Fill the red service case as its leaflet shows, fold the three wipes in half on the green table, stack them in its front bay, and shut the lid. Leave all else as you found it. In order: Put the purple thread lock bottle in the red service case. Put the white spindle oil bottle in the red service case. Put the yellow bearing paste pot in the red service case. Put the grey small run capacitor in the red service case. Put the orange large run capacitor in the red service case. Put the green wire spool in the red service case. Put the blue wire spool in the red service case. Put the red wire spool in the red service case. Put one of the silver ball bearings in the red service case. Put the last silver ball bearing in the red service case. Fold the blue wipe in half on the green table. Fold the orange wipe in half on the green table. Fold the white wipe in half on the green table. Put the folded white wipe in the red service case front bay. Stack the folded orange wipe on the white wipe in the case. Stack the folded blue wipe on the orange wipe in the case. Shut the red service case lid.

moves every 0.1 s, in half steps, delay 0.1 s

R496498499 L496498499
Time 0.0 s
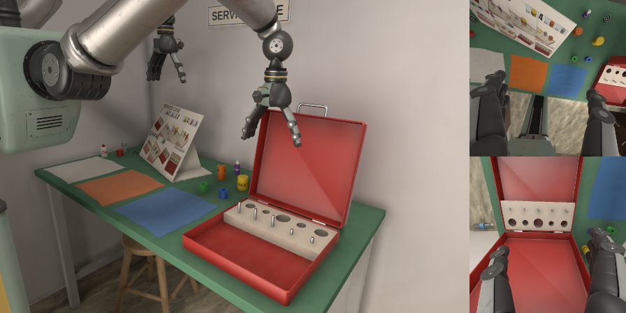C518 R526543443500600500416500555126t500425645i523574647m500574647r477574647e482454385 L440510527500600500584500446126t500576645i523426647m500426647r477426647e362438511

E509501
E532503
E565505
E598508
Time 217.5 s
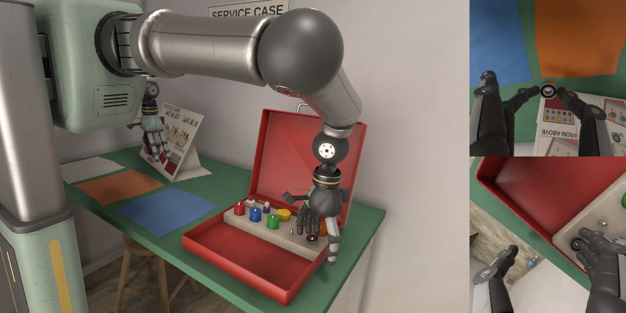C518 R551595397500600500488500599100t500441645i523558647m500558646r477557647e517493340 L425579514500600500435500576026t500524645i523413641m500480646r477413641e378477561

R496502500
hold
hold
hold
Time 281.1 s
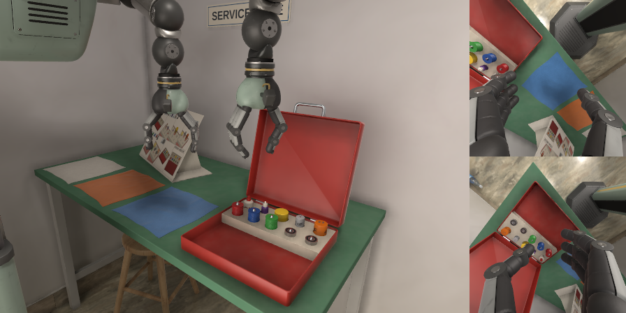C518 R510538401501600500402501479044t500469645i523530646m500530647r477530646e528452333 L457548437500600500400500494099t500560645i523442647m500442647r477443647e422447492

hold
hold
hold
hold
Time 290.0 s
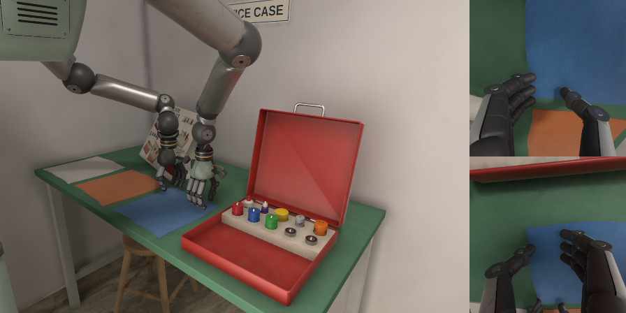C518 R478607471500600500439500421040t500470645i523528646m500528646r477528646e501486420 L444606500500600500439500421039t500529645i523472646m500472646r477473646e373511495

R500502497
R499500498
hold
hold
hold
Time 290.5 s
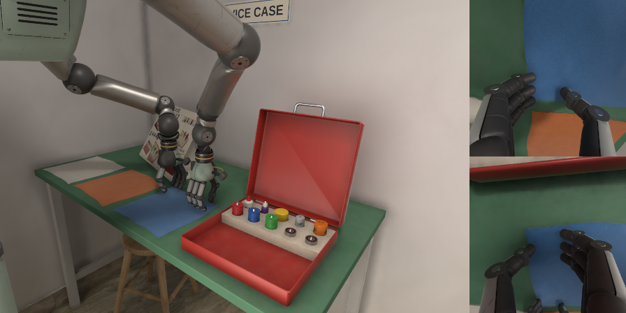C518 R478607471500600500439500421040t500470645i523528646m500528646r477528646e501486420 L444607500500600500439500421039t500529645i523472646m500472646r477473646e373511495

Le501516484
L500498497e494532466
Le496536458
L499498498e496534455
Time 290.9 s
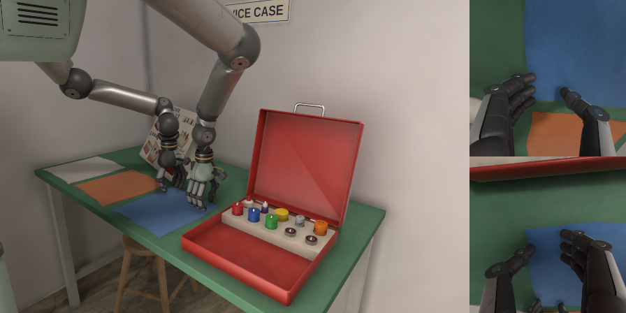C518 R478607471500600500439500421040t500470645i523528646m500528646r477528646e501487420 L444607500500600500439500421039t500529645i523472646m500472646r477473646e372515491

Le498532454
L499498498e498530454
Le499528453
Le498528451
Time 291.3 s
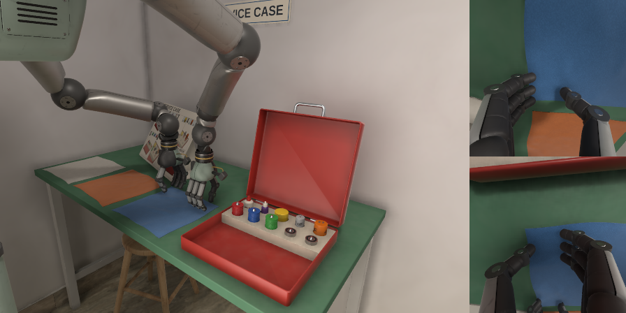C518 R478607471500600500439500421040t500470645i523528646m500528646r477528646e501486420 L444607500500600499439500421039t500529645i523472646m500472646r477473646e371522481

Le499524453
Le498520454
Le499518456
Le497516460
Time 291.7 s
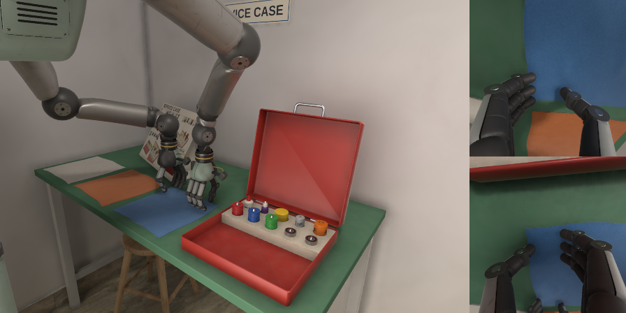C518 R478607471500600500439500421040t500470645i523528646m500528646r477528646e501486420 L444607500500600499439500421039t500529645i523472646m500472646r477472646e370528470

Le496514462
Le497512467
Le498510471
L499498498e497506477
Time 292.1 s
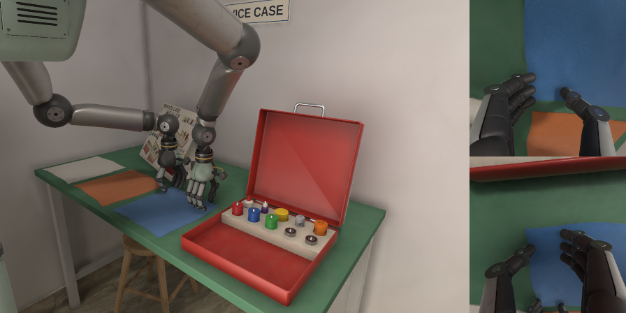C518 R478607471500600500439500421040t500470645i523528646m500528646r477528646e501486420 L444607500500600500439500421039t500529645i523472646m500472646r477472646e369532461

L498498497e500502487
hold
L499498498
hold
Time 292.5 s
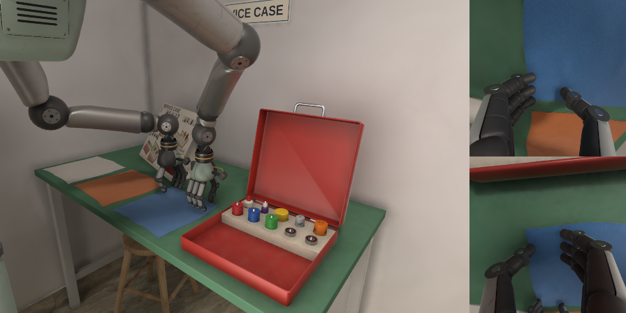C518 R478607471500600500439500421040t500470645i523528646m500528646r477528646e501486420 L444607500500600500439500421039t500529645i523472646m500472646r477472646e368533457

hold
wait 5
R499504498 L499504498
R499508498 L499508498
R499508498 L497508500
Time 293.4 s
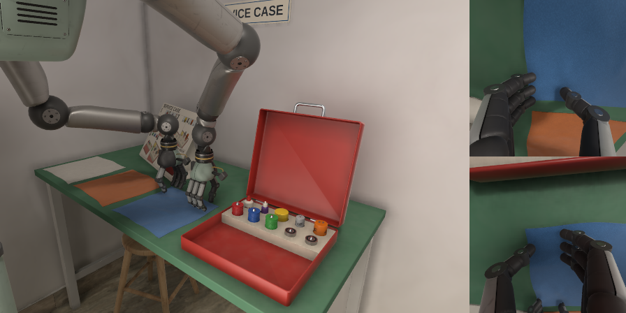C518 R478608471500600500439500421040t500470645i523528646m500528646r477528646e500487420 L444608500500600500439500421039t500529645i523472646m500472646r477472646e368533457

R499508498 L499508498
R498506497 L499506498
R498504497 L499504498
hold
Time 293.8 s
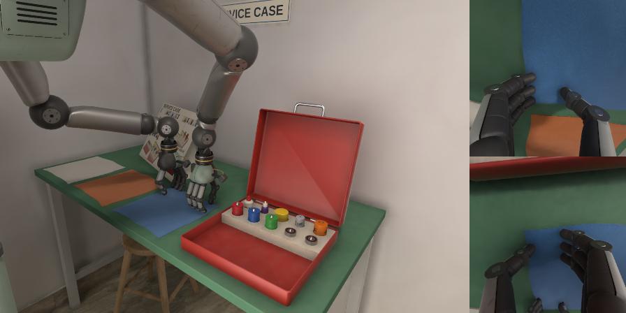C518 R478609471500600500439500421040t500470645i523528646m500528646r477528646e500488420 L444610500500600500439500421039t500529645i523472646m500472646r477472646e368533458

Rm500500501
R499506498r500501501
Rm500501501
Li500499501
Rt500501501i500501501
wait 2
Rr500501501
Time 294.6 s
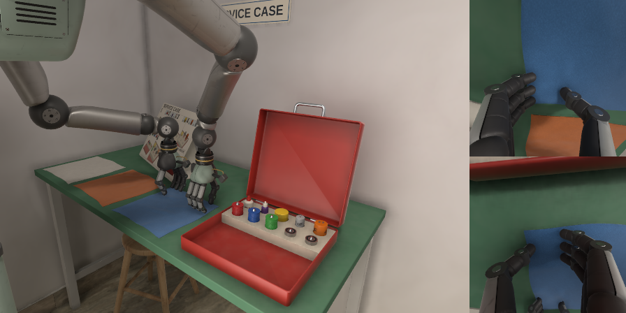C518 R478609471500600500439500421040t500470645i523528647m500528647r477528647e500488421 L444610500501600500439501421039t500529645i523473647m500472646r477472646e368533458

R498506497
Rt500502500i500499500m500499500r500499500 Lt500498500i500501500m500501500r500501500
Rt500504499m500498500 Lt500497499
R498504497t500509498i500496499m500496499r500496499 Lt500491498i500505499m500504499r500504499
Rt500517495i500492498m500492498r500492498 L499502498t500483495i500510498m500509498r500509498
Rt500524491i500487497m500487497r500487497 Lt500476491i500514496m500513497r500513497
Lt500483494i500512497
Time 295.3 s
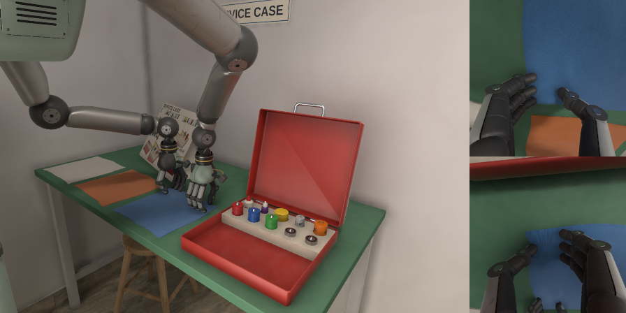C518 R477610471500600500439500421026t500480643i523524646m500523646r477525646e500488420 L444610500501600500439501421022t500518642i523477646m500478645r477478645e368533458

Rt500510497m500492499 Lt500509504i500497502m500497502r500497502
Rt500501501i500496500r500496500 Li500494503m500495503r500494503
Rt500496504i500499501m500499501r500499501 Lm500494502
Rt500494504i500501502m500500501r500501502 Li500495501m500496501r500495501
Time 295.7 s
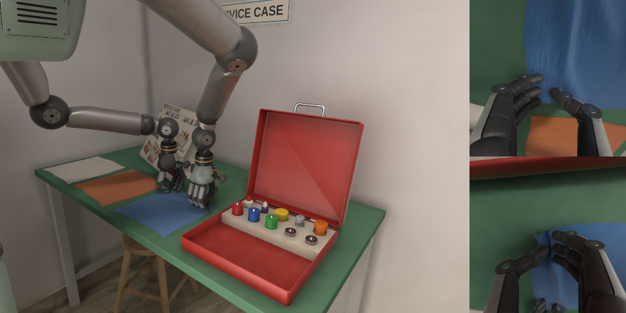C518 R477610471500600500439500421005t500492639i523515644m500515644r477514644e500488420 L444610500500600500439500421020t500519644i523482646m500481646r477481646e368533458

Rm500501501 Lt500501501i500498501m500499501r500498501
Rt500495502i500502501m500502501r500502501 L500500500t500501501i500498501m500498501
Rt500493502i500504501m500503501r500504501 Lt500497499i500501500m500501500r500501500
Rt500492502i500505501m500505501r500505501 Lt500493498i500503499m500503499r500504499
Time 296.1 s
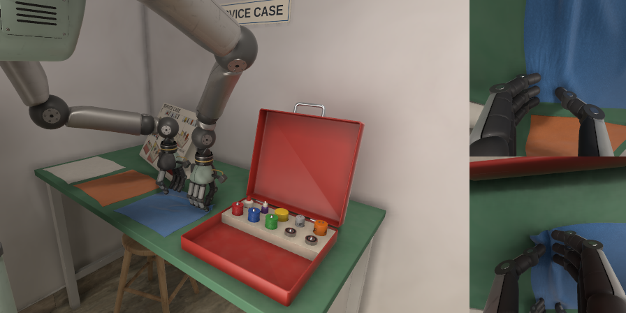C518 R477610471500600500439500421011t500486643i523515645m500515645r477515645e500488420 L444610500500600500439501421023t500521645i523480646m500480646r477480646e368533458

Rt500493502r500505501 Lt500493498
Rt500493502i500504502m500505502r500505502 Lt500503501i500499501m500500501r500499501
Rt500497502i500502502m500502502r500502502 Lt500503502i500499501r500499501
Rt500500501i500501501m500501501r500501501 Lt500502501m500499501
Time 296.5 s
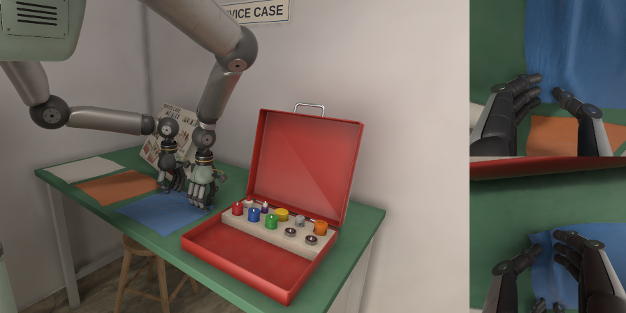C518 R478609471500600500439500421020t500481644i523518646m500518646r477518646e500488420 L444610500501600500439501421019t500518644i523482646m500481646r477482646e368533458

Rt500506498i500498499m500498499r500498499 Lt500496499i500501500m500501500r500501500
Rt500510497i500496499m500496499r500496499 Lt500491497i500503499m500504499r500504499
Rt500506498i500498500m500498500r500498500 Lt500492498
Rt500504499m500498500r500498500 Lt500494498i500503499m500504499r500504499
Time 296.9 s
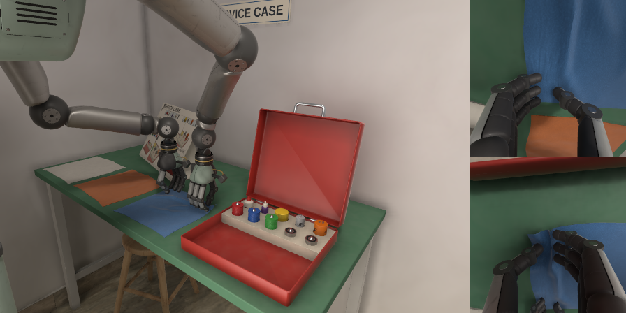C518 R477610471500600500439500421012t500486643i523516645m500516645r477515645e500488420 L444610500501600500439501421014t500514643i523483646m500482646r477483646e368533458

Rt500506498i500496499m500496499r500496499 Lt500491497i500506499m500506499r500506499
Rt500507498i500495499m500495499r500495499 Lt500505502i500500501m500501501r500500501
Rt500513494i500492497m500492497r500492497 Lt500506503i500497501m500498501r500498501
Rt500514493i500490497m500491497r500491497 Lt500501501i500500501m500501500r500501500
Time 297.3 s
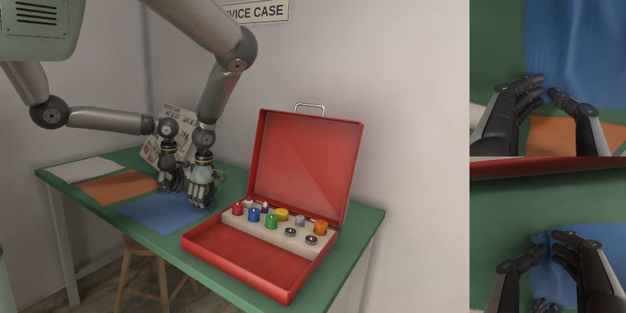C518 R477610471500600500439500421003t500492641i523514645m500513645r477512645e500488420 L444610500500600500439501421007t500511642i523486646m500486646r477487646e368533458

R500500500t500520488i500486495m500486495r500487495 Lt500503502i500499501m500499501r500499501
Rt500519488i500488495m500485494r500488495 Lt500498501i500503501m500503501r500503501
Ri500490497m500484494r500490497 Lt500498501i500504501m500503501r500503501
Rt500513492m500482493 Lt500496500m500504500r500504500
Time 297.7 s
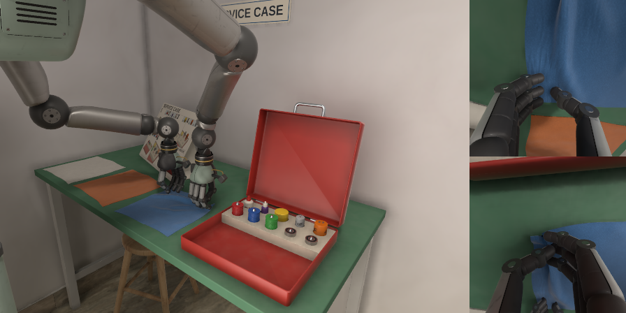C518 R478610471500600500439500421000t500504636i523501641m500511645r477500640e500488420 L444610500501600500439501421009t500513644i523486646m500487646r477487646e368533458

Rt500513492i500496500r500497500 Lt500496500i500505500m500505500r500505500
Rt500486509i500511507m500499501r500511507 Lt500496501i500506500m500506500r500505500
Rt500489509i500508507m500496501r500508507 Lt500496500i500506499m500505500r500505500
Ri500505505r500505505 Lt500495500i500504499m500506500r500506500
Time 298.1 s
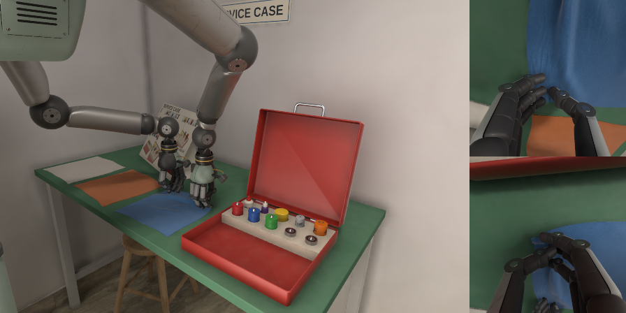C518 R478609471500600500439500421000t500504637i523498641m500512646r477497641e500488420 L445610500501600500439501421000t500509645i523488648m500492647r477492647e368533458

Rt500496505i500499502m500494500r500501503 Lt500494500i500501499m500506500r500506500
Rt500500502i500497501m500494500r500499502 Lm500507500r500506500
Rt500503501m500494500 Lt500489495i500507498m500508497r500506498
Rt500509496i500496498m500493497r500497499 Lt500476486i500515495m500516492r500512494
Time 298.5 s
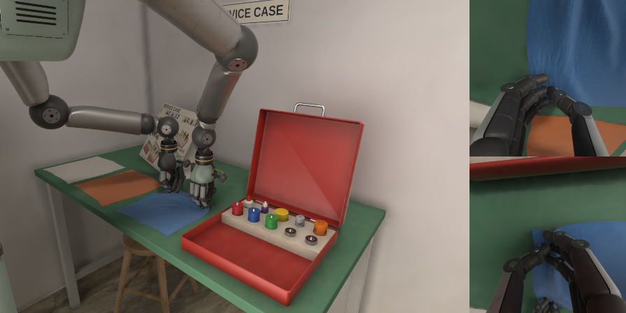C518 R477609471500600500439500421000t500495645i523500646m500510648r477499646e500488420 L444609500501600501439501421000t500507646i523491647m500494649r477499647e368533458

R500500500t500522486i500489494m500485493r500490494 L500500500500500500500t500466475i500521491m500523487r500517490
Rt500532476i500483490m500478489r500484490 Lt500467475i500516492m500525487r500514491
Lt500470477i500509495r500508495
R498500497t500526480i500492496r500492496 Lt500474480i500502499r500502499
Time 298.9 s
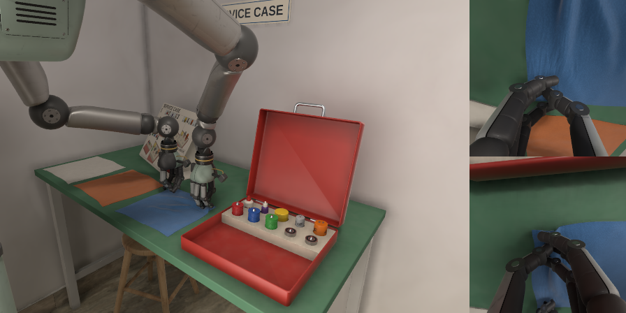C518 R478609471500600500439500421000t500502642i523491641m500512648r477490641e500488420 L445609500501600501439501421000t500499642i523510639m500490649r477514639e368533458

Rt500522482i500498499r500498499
Rt500520484m500473488r500500501
Rt500520484m500472488 Lt500475481i500501500m500531486r500501500
Lt500475481
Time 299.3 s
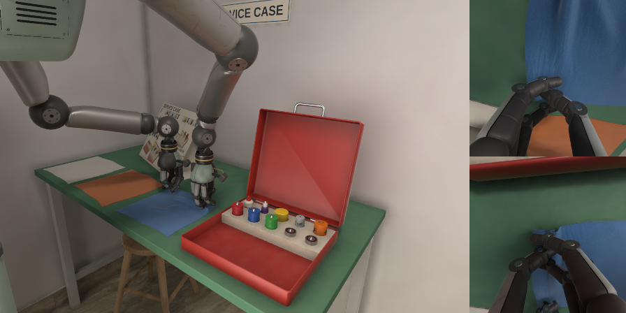C518 R478609471500600500439500421000t500506640i523483637m500515649r477484637e500487420 L444609500501600501439501421000t500497642i523512638m500488650r477516638e368533458

hold
Lm500532485
hold
Rm500471487
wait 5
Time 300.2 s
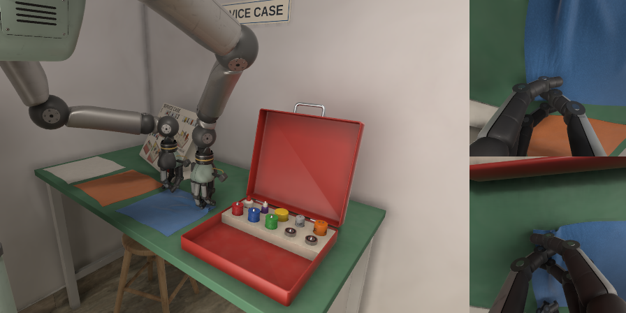C518 R478609472500600500439500421000t500507641i523483637m500515649r477484638e500487420 L444609500501600501439501421000t500495642i523513638m500487650r477516637e368533458

hold
Rt500521483
hold
hold
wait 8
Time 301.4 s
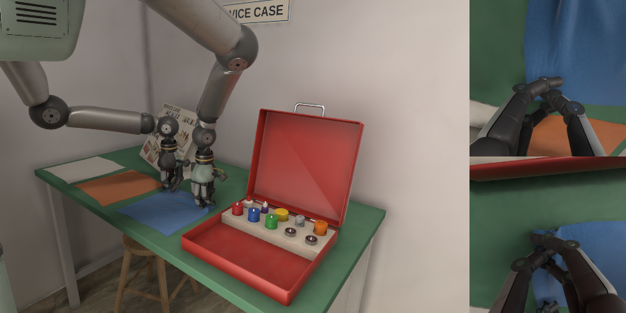C518 R478609472500600500439500421000t500507641i523483637m500516649r477484638e500487420 L444609500501600501439501421000t500494642i523513638m500487650r477516637e368533458

hold
hold
hold
hold
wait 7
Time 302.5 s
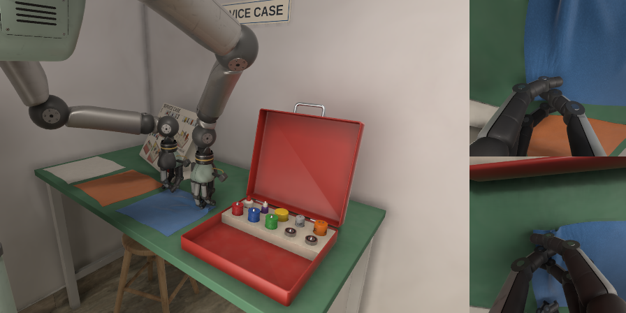C518 R478609472500600500439500421000t500507641i523483637m500516649r477484638e500487420 L444609500501600501439501421000t500495642i523513638m500487650r477516637e368533458

hold
hold
hold
hold
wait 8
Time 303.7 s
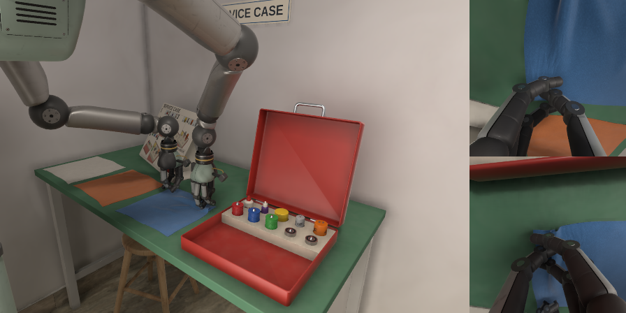C518 R478609472500600500439500421000t500507641i523483637m500516649r477484638e500487420 L444609500501600501439501421000t500495642i523513638m500487650r477516637e368533458

hold
hold
hold
hold
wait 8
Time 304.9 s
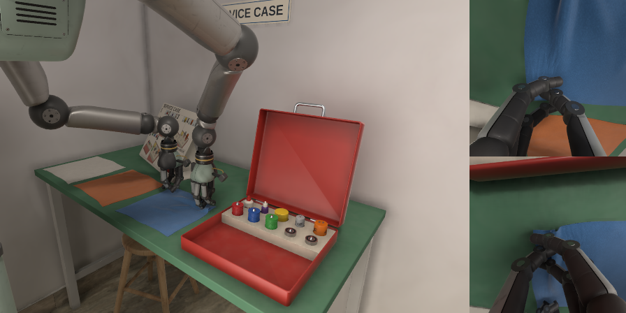C518 R478609472500600500439500421000t500507641i523483637m500516649r477484638e500487420 L444609500501600501439501421000t500495642i523513638m500487650r477516637e368533458

hold
hold
hold
hold
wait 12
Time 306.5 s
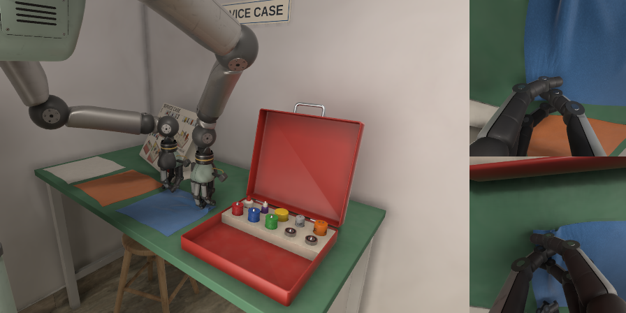C518 R478609472500600500439500421000t500508641i523483637m500516649r477484638e500487420 L444609500501600501439501421000t500494642i523513638m500486650r477516637e368533458

hold
hold
hold
hold
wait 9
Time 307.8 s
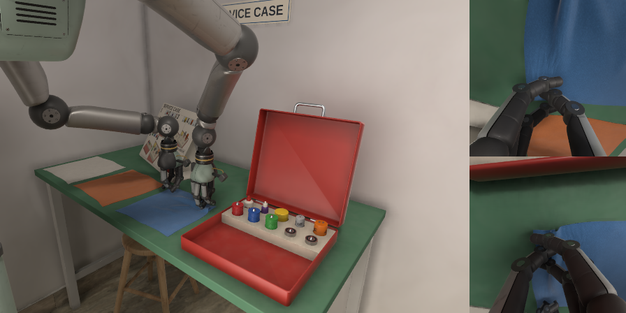C518 R478609472500600500439500421000t500508640i523483637m500516649r477484638e500487420 L444609500501600501439501421000t500494642i523513638m500486651r477516637e368533458

hold
hold
hold
hold
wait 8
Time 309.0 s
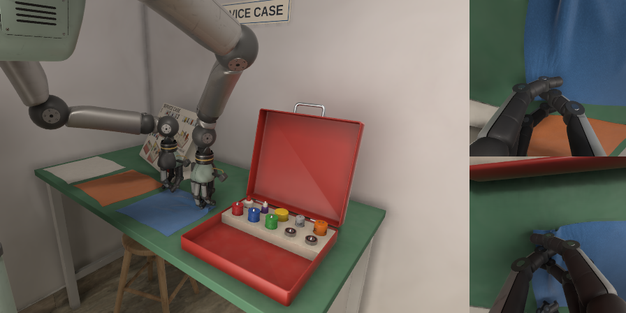C518 R478609472500600500439500421000t500508640i523483637m500516649r477484638e500487420 L444609500501600501439501421000t500494642i523513638m500486651r477516637e368533458

hold
hold
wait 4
R496494495 L500496500
R496488495 L500488500
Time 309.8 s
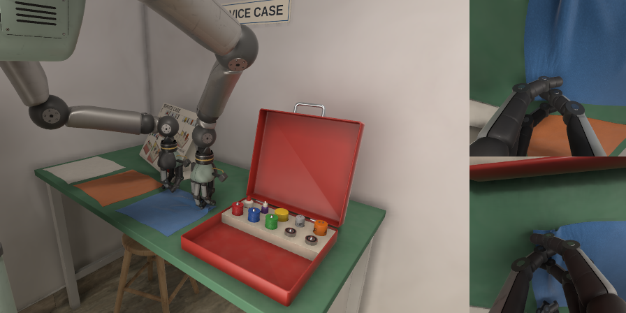C518 R478608471500600500439500421000t500508640i523483637m500516650r477484638e500487420 L444609500501600501439501421000t500494642i523513638m500486651r477516637e368533458

R497484500 L499484498
R499484498 L498484497
R499486498 L498486497
R499490498t500487505i500519510m500489497r500519509 L499490498t500513503i500483508m500511495r500480509
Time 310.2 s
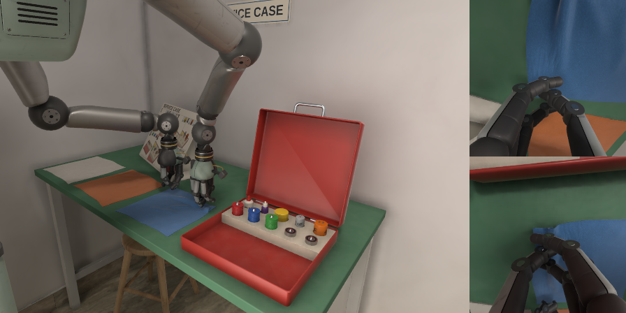C518 R477606471500600500439500421000t500508640i523483637m500517650r477484638e502485420 L444606500501600500439501421000t500494641i523513638m500485651r477516637e368533456

R499494498t500486505i500521509r500520509 L500494500m500510495
Rt500487504i500517507m500490497 Lt500511503i500486507m500509496r500483507
Rt500509493i500498498m500483493r500498498 Lt500490493i500504498m500517492r500502498
Rt500507496i500496498m500488495r500497498 Lt500493496i500504498m500512495r500503498
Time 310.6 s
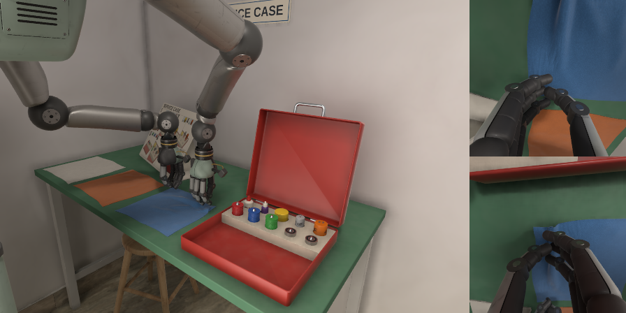C518 R478605471500600500439500421000t500498644i523501645m500510648r477501646e502485420 L445605500501600500439501421000t500502644i523499645m500490649r477499645e368533456

R499498498t500495501i500503501m500496498r500503501 Lt500505501i500497501m500504498r500497501
Lt500508502i500494503m500505498r500494503
Rt500494501i500505502m500495498r500505502 Lt500505501i500496502r500496502
Rt500498500i500501500m500495498r500501500 Lt500501500m500506498
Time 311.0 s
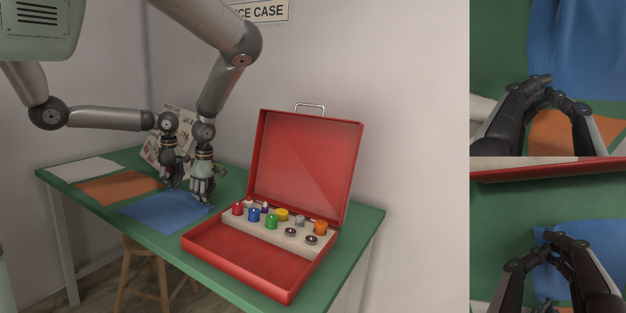C518 R478605471500600500439500421000t500495644i523503646m500510648r477503646e502485420 L445605500501600500439501421000t500505644i523497646m500491648r477497646e368533456

Rt500501499 Lm500505498
Rt500512494i500494497m500490496r500494497
Rt500510495i500495498m500492496r500495498
Rt500502499i500500501m500495498r500499500
Rt500498501i500504502m500497499r500504502 Lt500501500i500498500m500502498r500498500
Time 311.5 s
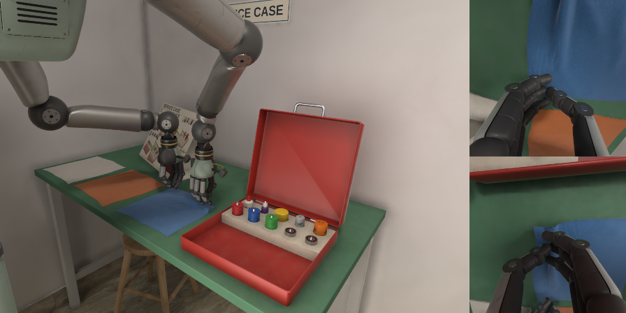C518 R478605471500600500439500421000t500497642i523499644m500510648r477499644e502485420 L445605500501600500439501421000t500505643i523497646m500492648r477497646e368533456

R496498495t500489501i500512502m500504499r500512502 L498498497t500513502i500487502m500491500r500487502
Rt500480502i500519502m500513500r500520502 L499498496t500526501i500476501m500478499r500476501
R498498494t500478502i500519501m500516500r500519501 L501498494t500529500i500473500m500475499r500475500
R497500492t500484501i500515500m500512500r500515500 L501498494t500522500i500480499m500481499r500480499
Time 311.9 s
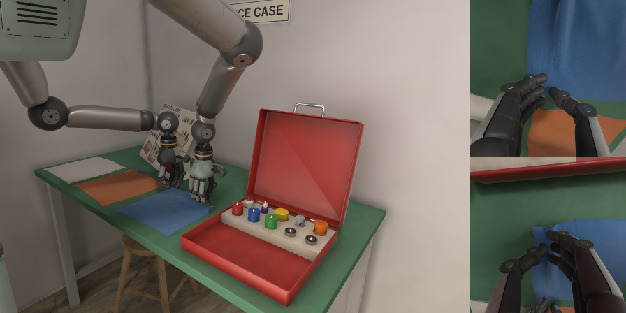C518 R477605471500600500439500421007t500489644i523509646m500513647r477509646e502485420 L445605500501600501439501421013t500515645i523486647m500484648r477486647e368533456

R495500494 Lt500512500
R496498495t500497500 L499500496i500495500r500494500
R496498495 L498500494m500499500
R496498495
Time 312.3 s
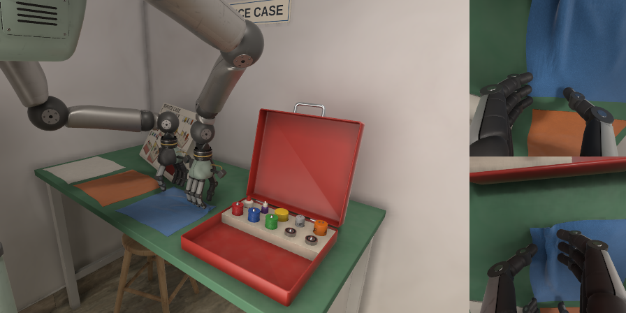C518 R477605470500600500439500421034t500474645i523524646m500525647r477523646e503485419 L445605499501600501439501421052t500535645i523467647m500465647r477467646e368533456

Rm500499499 L499498498t500499500m500501500
R499502498t500501500 L499502498t500499500
R499508498 L499508498
R499512498 L499514498
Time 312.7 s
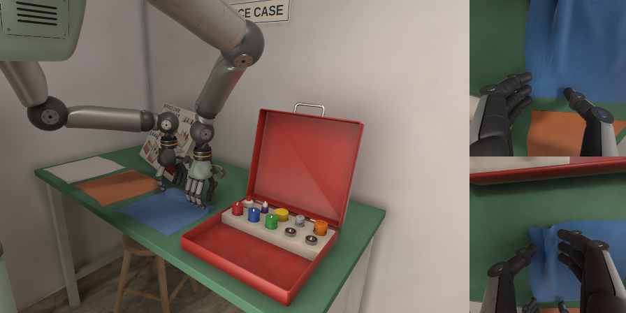C518 R477605469500600500439500421033t500473645i523524646m500524646r477524646e503485419 L445606499501600500439501421052t500536645i523466647m500466647r477466647e368533456

R499514498 L500514500
R499512498 L499512498
R498510497 L499510498
R499508498 L499508498
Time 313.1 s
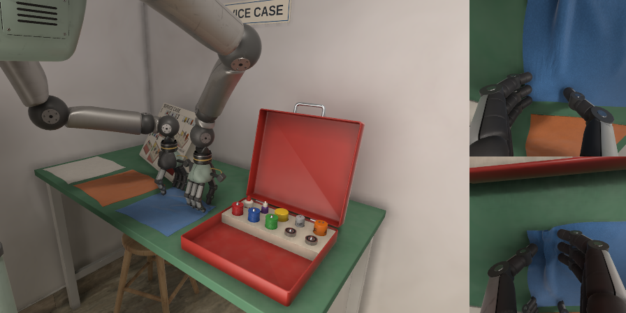C518 R476608469500600500439500421032t500474645i523524646m500524646r477524646e501487419 L445609499501600500439501421052t500535645i523466647m500466647r477466647e368533457

R499506498 L499506498
R499504498
L498504497
Lt500501500
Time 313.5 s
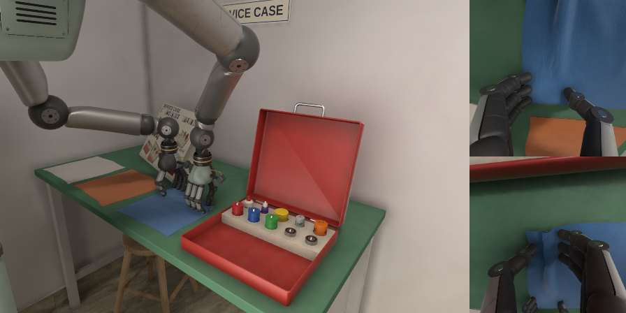C518 R476609469500600500439500421032t500474645i523524646m500524646r477524646e501488419 L445610499501600501439501421051t500535645i523466647m500466647r477466647e368533458

Ri500499501 Li500499500r500499500
hold
Rm500500501r500499501
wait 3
Rm500501500
Lt500499500i500500501r500501500
Lt500495500i500502500m500503500r500503500
Lt500491498i500505499m500505499r500505499
Rt500501500 Lt500488498i500506499m500507499r500506499
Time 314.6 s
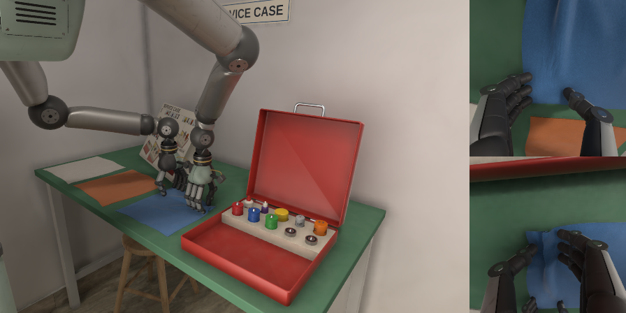C518 R476609469500600500439500421032t500474645i523524647m500524647r477524647e501488419 L445610499501600501439502421048t500533645i523467646m500467647r477468646e368533458

L498504497t500489498i500507499m500507499r500506499
Li500506500m500507500r500505500
Ri500499500m500499500r500499500 Lt500494499i500507499m500507499r500506499
Rt500505499i500497499m500497499r500497499 Lt500498500i500505500m500506500r500504500
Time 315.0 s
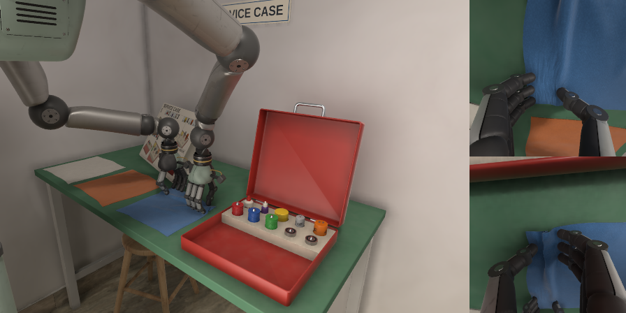C518 R476609469500600500439500421032t500474645i523524647m500524647r477524647e501488419 L445610499501600501439502421034t500523643i523472646m500471646r477473646e368533458

Rt500509498i500495499m500495499r500495499 Lt500500501
Rt500512496i500493498m500494498r500493498
Rt500510497 Lt500501501
Rt500507498i500493499m500496500r500493499 Lt500502501i500501500m500503500r500500501
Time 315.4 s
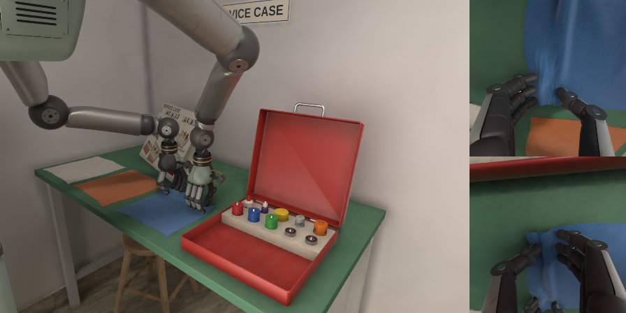C518 R476609469500600499439499421019t500482643i523522646m500519645r477521646e501488419 L445610499501600501439502421031t500522644i523475646m500473646r477476646e368533458

Rm500497500 Lt500503501m500502500
Rt500503499i500493499 Lt500500501m500501500
Rt500503500m500497500r500497500 Lt500496499i500502500m500503500r500501500
Ri500492499r500497500 Lt500493498i500503499m500504499r500503499
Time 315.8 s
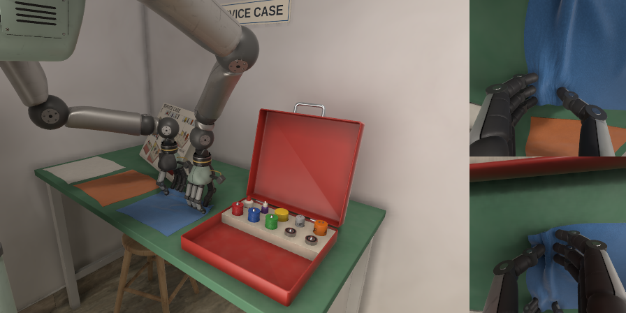C518 R476610469500600499439499421011t500487642i523520646m500516645r477516645e500488419 L445610499501600501439502421033t500524644i523476646m500473646r477476646e368533458

Lt500495499i500503500
Rt500502500i500494500m500498500r500497500 Lt500495499i500503500m500505499r500504499
Rt500503500i500496500m500497500r500496500 Lt500494498i500504499m500506499r500504499
Rt500502500 Lt500495499r500504500
